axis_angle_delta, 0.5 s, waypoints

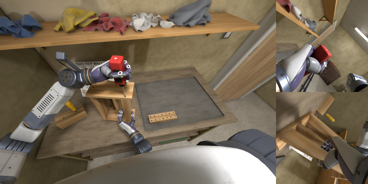R 409 -21 160, 95 -31 -2, 31 95 0, 43, tips 13 18 124, 18 76 126, 3 76 126, -14 77 122, -28 70 109. L 390 -50 501, -68 -73 3, -72 67 -14, 0, tips 23 -40 119, 21 -53 120, 6 -43 118, -12 -44 112, -28 -62 110. Base. Head -14 52. Camera 120 -18 737, 60 -15 -79, -24 -97 0

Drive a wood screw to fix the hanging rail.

right position: 0.1 0.0 0.0; rotation: 0.01 -0.11 0.99 0.7; gripper: 2.8; thumb: 0.6 5.8 -3.0; index: 0.2 -3.6 -1.3; middle: 0.1 -2.2 -0.8; ring: 0.0 -0.9 -0.2; little: 0.0 0.0 0.0
left position: 0.1 -0.1 -1.4; rotation: 0.18 0.76 -0.63 1.7; thumb: -0.3 -3.9 -2.5; index: -0.1 1.9 -0.8; middle: 0.0 0.3 -0.1; ring: 0.1 0.3 -0.2; little: 0.5 0.5 -0.1
base: 0.0 0.0 0.0
head: 0.1 0.0
